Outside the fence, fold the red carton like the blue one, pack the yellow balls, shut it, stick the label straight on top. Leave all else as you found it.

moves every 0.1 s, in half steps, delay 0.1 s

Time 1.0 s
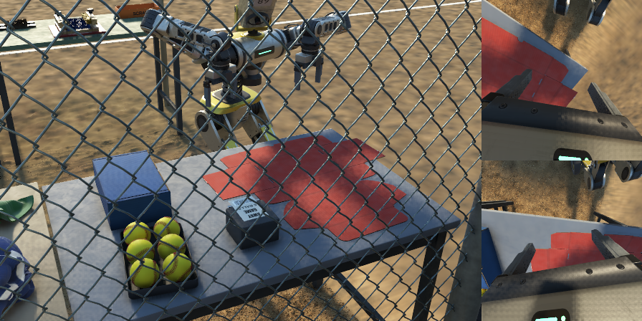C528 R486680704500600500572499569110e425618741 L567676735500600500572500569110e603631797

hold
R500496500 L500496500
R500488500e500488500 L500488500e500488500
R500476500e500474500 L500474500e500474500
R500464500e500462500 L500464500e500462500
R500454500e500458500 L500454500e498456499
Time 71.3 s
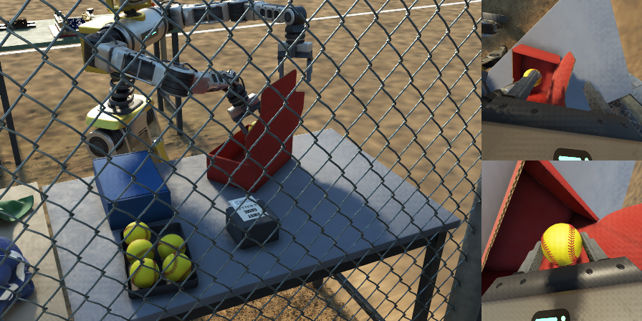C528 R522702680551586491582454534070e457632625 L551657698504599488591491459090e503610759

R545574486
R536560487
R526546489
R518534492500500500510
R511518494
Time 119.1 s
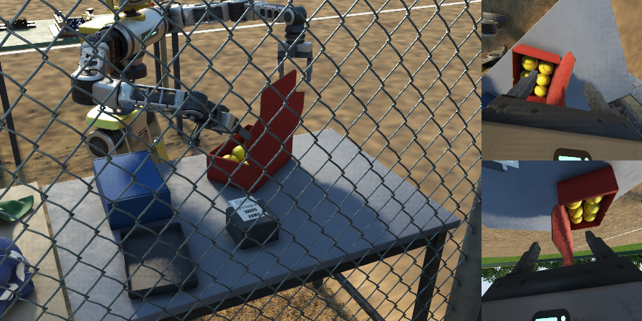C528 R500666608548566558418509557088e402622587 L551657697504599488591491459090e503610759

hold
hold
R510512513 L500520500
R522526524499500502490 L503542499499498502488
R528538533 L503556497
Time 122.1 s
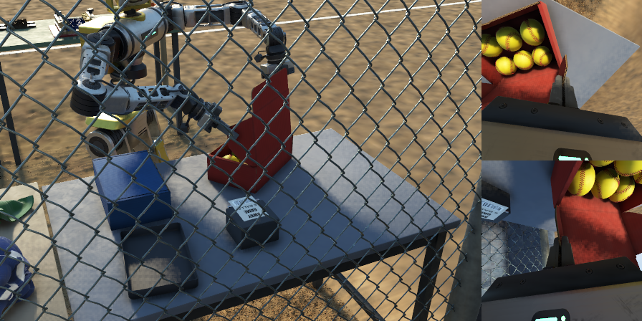C528 R501678629580559491507505600002e401630587 L539673695515598487581495558002e504616770

R505502526503550493500 L481504488491448501500
R505504526502548490500 L481504488490452498500
R501506524501542487500e573542539 L480506490489456495500e501496503
R496510520498532484500 L480510496487466490500
R491514518493522480500 L477514503485478485500
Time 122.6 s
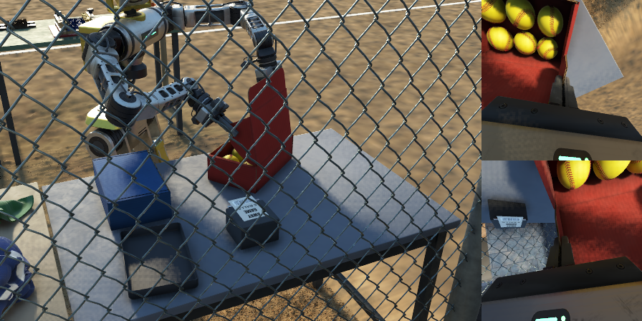C528 R501679636575552459548500587002e422642596 L534675692524596487549499587002e504616769

R485520515488512476500 L477520510483488478500
R479524513485504472500 L475524513484496476500
R478526511485498474500 L476526516486500477500
R481524509485496479500 L479526515488502478500
R484522508488496482500e498518510 L482522512491504481500
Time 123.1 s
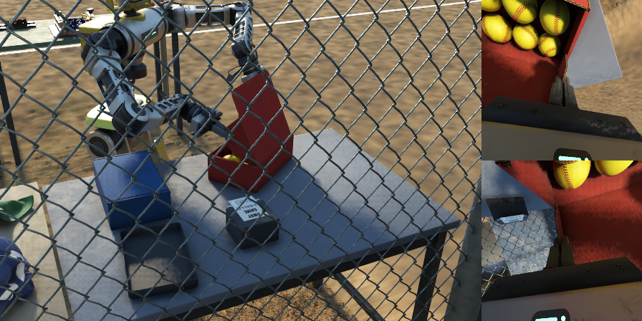C528 R497685639582527450553497585002e425652602 L528680695545586475544502590002e503619779

R487518505490496487500 L485518509493504486500
R492512503494498493500 L491512505497502492500
hold
R499502502
hold
L497502501501500503514
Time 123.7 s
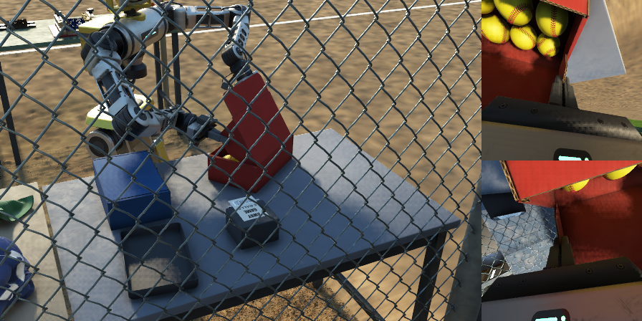C528 R495687640585516450551498586002e424655603 L525683697554579471546502589002e502623783

hold
hold
L503498499
L500494500
L488478508e499484508
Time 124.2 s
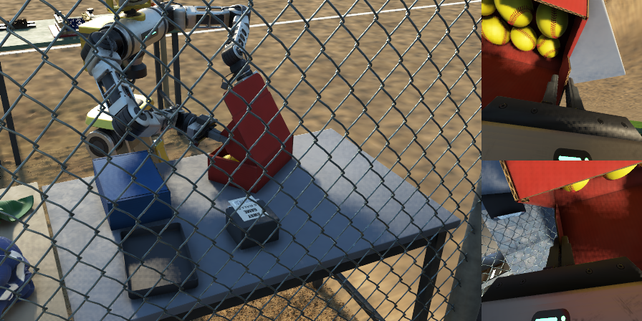C528 R495687640585516450551498586002e424655603 L525683697553580471546502589016e502623783

L476458516500502500506e497472518
Re500496500 L477446519505510504500e494462526
L490440520511520509507
L509440519520536515500
L527438518527550520507
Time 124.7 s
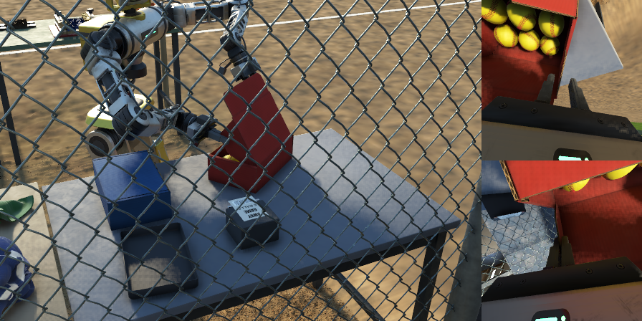C528 R495687640585516450551498586002e424655604 L521671701546584470555499583029e501615788

L539436516529558523500
L539436516531560524507
L534438512533562524500
L528442501531564524508
L519450475526566515500
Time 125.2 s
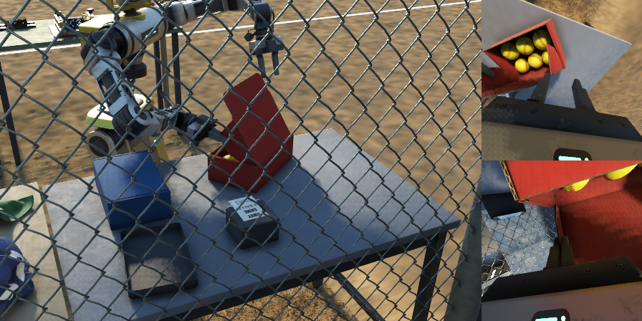C528 R495687640585516450551498586002e424655604 L531654705513597480590497543051e500605786

L510460450521568507509
L502470423517570501500
L494480404513570499507
L490486399512570496500e479488368
L489488405510564496503
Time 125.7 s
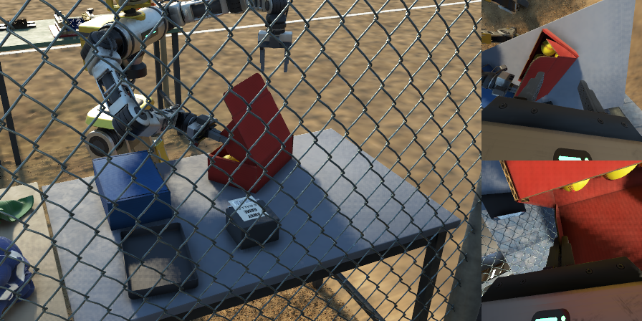C528 R495687640585516450551498586002e424655604 L532645687499600494598500481067e502601758

L482498423508548497500
L475514440504530500500
L466532456503514499500
L457544467
L457546489
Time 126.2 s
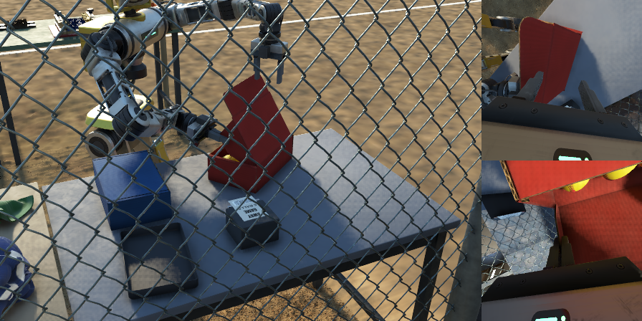C528 R495687640585516450551498586002e424655603 L525649670500600500587500451070e495602735

L461542510498498499504
L466540520e519506538
L466544520499500502504
L471554518
L474562515502500501503
